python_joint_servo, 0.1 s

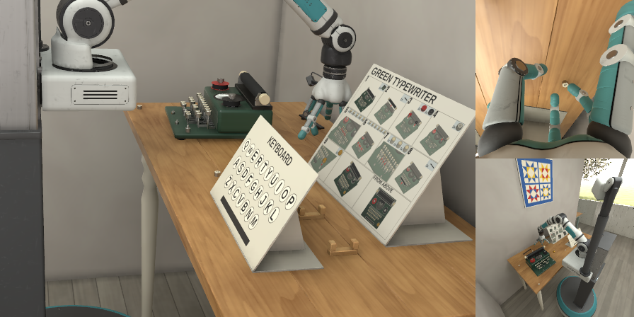R joints -3 49 81 0 49 42, 689 29 50, 0 0 -100, 78 -63 0, 51, tips 0 -34 146, 111 -36 131, 19 26 147, -20 27 147, -113 -36 130. Torso joints 669. Base. Camera -42 -1616 580, 27 91 -33, 96 -26 7
arm.servo_j([-0.045, 0.864, 1.411, 0.000, 0.862, 0.730])
arm.gripper.move(0.051)
arm.move_thumb(0.000, -0.034, 0.146)
arm.move_index(0.111, -0.036, 0.131)
arm.move_middle(0.019, 0.026, 0.147)
arm.move_ring(-0.020, 0.027, 0.147)
arm.move_little(-0.113, -0.036, 0.130)
torso.move(0.669)
base.move(0.000, 0.000, 0.000)

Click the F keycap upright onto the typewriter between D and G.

arm.servo_j([-0.043, 0.862, 1.404, 0.000, 0.873, 0.278])
arm.gripper.move(0.045)
arm.move_thumb(0.000, -0.031, 0.146)
arm.move_index(0.112, -0.037, 0.129)
arm.move_middle(0.018, 0.024, 0.146)
arm.move_ring(-0.018, 0.025, 0.146)
arm.move_little(-0.113, -0.036, 0.129)
